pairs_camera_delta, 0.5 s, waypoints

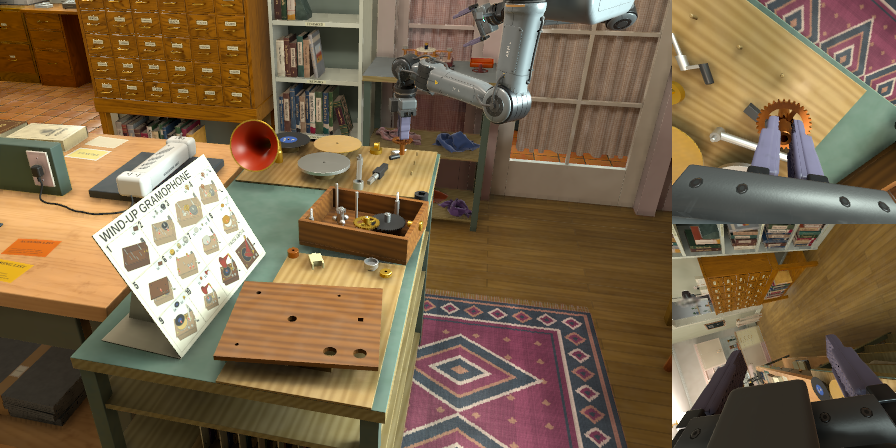R 451 -690 2074, -63 12 77, 39 90 19, 94. L 210 -282 1824, 1 87 49, 16 48 -86, 15. Base. Camera 798, -1 -87 -49

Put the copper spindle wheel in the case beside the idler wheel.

R: position x=+0 y=+0 z=+0 rotation rx=+0.1 ry=+0.1 rz=+0.0 | L: position x=-65 y=+48 z=-138 rotation rx=-0.3 ry=-27.4 rz=-15.4 grip=-14
